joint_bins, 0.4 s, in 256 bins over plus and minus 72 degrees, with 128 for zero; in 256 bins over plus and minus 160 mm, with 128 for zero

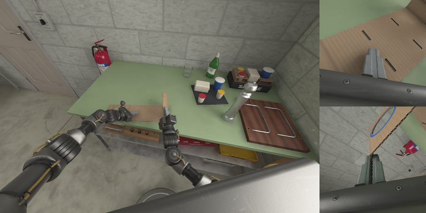R joints 1 1 -33 94 40 -1 -57, 579 -155 137, 99 -12 6, 12 56 -82, 3. L joints 49 11 -61 41 -31 8 -147, 691 36 18, 44 -71 -55, -85 -52 -1, 0. Torso joints 908. Base. Head -13 49. Camera 122 -17 716, 64 -14 -76, -22 -98 0

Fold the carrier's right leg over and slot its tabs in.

133 142 117 130 121 119 96 11 128 128 128 128 128 128 128 1 128 128 128 128 128 128
